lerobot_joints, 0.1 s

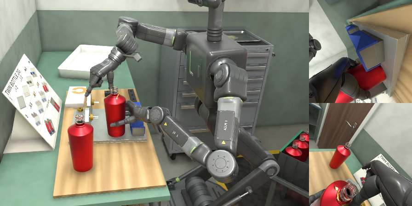R joints 105 18 -89 104 57 -67 65, 506 77 223, 18 9 -98, 85 48 20, 74, tips 13 -15 122, 15 106 124, 6 44 74, -10 40 66, -22 39 59. L joints 26 47 -46 132 21 -33 -52, 451 75 97, 95 -13 -30, 14 99 3, 70, tips 15 -3 125, 21 -89 128, 4 -85 126, -13 -90 122, -28 -100 105. Torso joints 248. Base. Camera 554 1194 762, -21 -86 -46, -98 21 5
{"right_j1.pos": 105.0, "right_j2.pos": 18.0, "right_j3.pos": -89.5, "right_j4.pos": 103.5, "right_j5.pos": 57.2, "right_j6.pos": -66.7, "right_j7.pos": 65.3, "right_grip.pos": 77, "right_thumb_x.pos": 13.0, "right_thumb_y.pos": -14.5, "right_thumb_z.pos": 121.6, "right_index_x.pos": 15.2, "right_index_y.pos": 106.0, "right_index_z.pos": 123.6, "right_middle_x.pos": 6.4, "right_middle_y.pos": 43.6, "right_middle_z.pos": 74.1, "right_ring_x.pos": -9.7, "right_ring_y.pos": 40.1, "right_ring_z.pos": 66.1, "right_little_x.pos": -21.7, "right_little_y.pos": 38.9, "right_little_z.pos": 59.3, "left_j1.pos": 25.7, "left_j2.pos": 47.3, "left_j3.pos": -45.8, "left_j4.pos": 131.7, "left_j5.pos": 21.1, "left_j6.pos": -32.5, "left_j7.pos": -52.3, "left_grip.pos": 73, "left_thumb_x.pos": 15.5, "left_thumb_y.pos": -2.7, "left_thumb_z.pos": 125.2, "left_index_x.pos": 21.0, "left_index_y.pos": -89.4, "left_index_z.pos": 127.9, "left_middle_x.pos": 4.3, "left_middle_y.pos": -85.4, "left_middle_z.pos": 126.0, "left_ring_x.pos": -12.5, "left_ring_y.pos": -89.8, "left_ring_z.pos": 121.8, "left_little_x.pos": -27.8, "left_little_y.pos": -99.7, "left_little_z.pos": 104.8, "t1.pos": 248.1, "forward.pos": 0.0, "left.pos": 0.0, "turn_left.pos": 0.0}

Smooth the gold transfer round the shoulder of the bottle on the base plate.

{"right_j1.pos": 105.4, "right_j2.pos": 17.6, "right_j3.pos": -89.0, "right_j4.pos": 102.5, "right_j5.pos": 57.8, "right_j6.pos": -66.7, "right_j7.pos": 64.6, "right_grip.pos": 74, "right_thumb_x.pos": 15.5, "right_thumb_y.pos": -10.5, "right_thumb_z.pos": 123.1, "right_index_x.pos": 15.5, "right_index_y.pos": 106.4, "right_index_z.pos": 123.2, "right_middle_x.pos": 6.4, "right_middle_y.pos": 43.7, "right_middle_z.pos": 74.1, "right_ring_x.pos": -9.7, "right_ring_y.pos": 40.1, "right_ring_z.pos": 66.2, "right_little_x.pos": -21.5, "right_little_y.pos": 38.8, "right_little_z.pos": 59.3, "left_j1.pos": 26.0, "left_j2.pos": 47.3, "left_j3.pos": -45.8, "left_j4.pos": 131.8, "left_j5.pos": 21.4, "left_j6.pos": -32.9, "left_j7.pos": -52.3, "left_grip.pos": 57, "left_thumb_x.pos": 13.2, "left_thumb_y.pos": -54.1, "left_thumb_z.pos": 116.2, "left_index_x.pos": 21.1, "left_index_y.pos": -67.2, "left_index_z.pos": 128.1, "left_middle_x.pos": 4.8, "left_middle_y.pos": -64.4, "left_middle_z.pos": 120.9, "left_ring_x.pos": -12.5, "left_ring_y.pos": -82.5, "left_ring_z.pos": 121.9, "left_little_x.pos": -27.5, "left_little_y.pos": -96.7, "left_little_z.pos": 106.4, "t1.pos": 248.1, "forward.pos": 0.0, "left.pos": 0.0, "turn_left.pos": 0.0}
